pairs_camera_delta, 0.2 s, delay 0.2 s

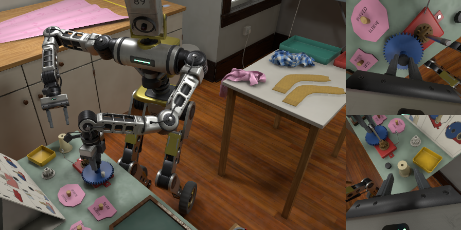R -490 38 1341, 23 97 -8, -94 20 -27, 54. L -295 190 1196, 0 81 59, 23 -57 79, 27. Base. Camera 931, 0 -81 -59

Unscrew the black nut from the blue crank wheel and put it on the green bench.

R: position x=+0 y=+0 z=+0 | L: position x=-1 y=-1 z=-1 rotation rx=+0.1 ry=+1.5 rz=+1.0 grip=+14 | base forward=+0 left=+0 turn_left=+0.0
